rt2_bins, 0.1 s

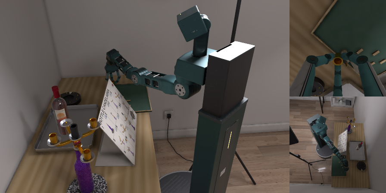R 744 -41 97, 3 0 -100, -91 42 -3, 19, tips 0 -17 151, 15 9 151, -16 9 152. Base. Camera -511 856 901, 61 -59 -52, -70 -71 -2

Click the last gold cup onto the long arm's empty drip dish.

0 123 140 143 128 129 132 248 128 128 128 128 128 128 128 128 128 128 128 128
